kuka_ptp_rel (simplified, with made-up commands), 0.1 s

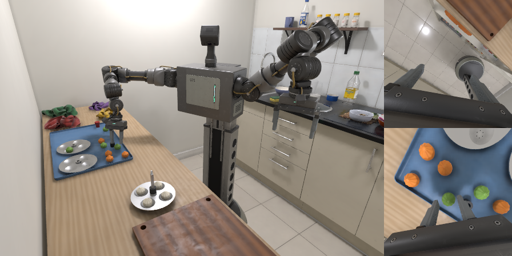R joints 97 62 -106 123 -70 -10 -53, 456 -365 54, 19 8 -98, 38 -92 0, 44. L joints -8 134 8 106 -73 40 119, 388 528 320, 0 0 -100, 0 -100 0, 110. Torso joints 737. Base. Camera 1187 655 643, -76 -52 -39, -57 82 0

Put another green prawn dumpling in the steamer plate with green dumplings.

R: PTP_REL {A1 -1.29, A2 -0.21, A3 -0.21, A4 -0.58, A5 0.99, A6 -1.01, A7 -0.64}
R: GRIP(42.5)
L: PTP_REL {A1 0.02, A2 -0.04, A3 -0.05, A4 -0.03, A5 -0.01, A6 -0.01, A7 -0.06}
